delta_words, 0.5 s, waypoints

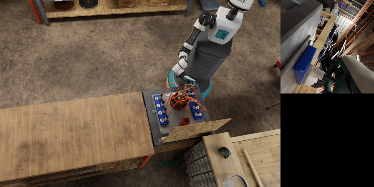R 557 1446 760, 3 21 -98, 100 -7 2, 3, tips 16 36 104, 18 63 109, 7 45 63, -10 43 56, -22 41 51. Base. Camera 2387, 9 89 45, 100 -10 0

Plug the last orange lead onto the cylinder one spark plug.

R right 3 up 8 away 23 tipaway 0 open 16t500488502i499506499m500499508r500498504l500498505 B500500500
